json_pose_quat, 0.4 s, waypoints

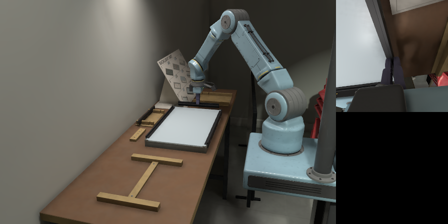R 467 -351 63, -1 -1 -100, 0 -100 1, 4. Base. Camera 135 1144 583, 30 -89 -35, -95 -31 -3
{"arm": {"position": [0.467, -0.351, 0.063], "rotation": [0.003, 1.000, -0.001, -0.003], "gripper": 0.004}, "base": [0.000, 0.000, 0.000]}

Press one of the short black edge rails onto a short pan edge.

{"arm": {"position": [0.469, -0.342, 0.047], "rotation": [0.000, 1.000, -0.001, -0.002], "gripper": 0.000}}
